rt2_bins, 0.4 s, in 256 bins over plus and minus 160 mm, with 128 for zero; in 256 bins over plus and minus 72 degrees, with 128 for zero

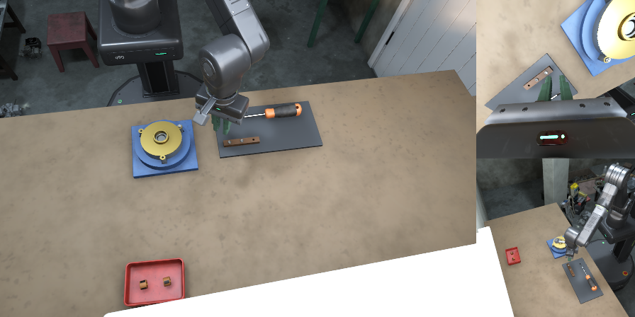R 543 196 73, 0 0 -100, -55 -84 0, 15. Base. Camera 986 120 750, -46 13 -88, 18 98 6

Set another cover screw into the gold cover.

0 136 158 114 128 128 207 221 128 128 128
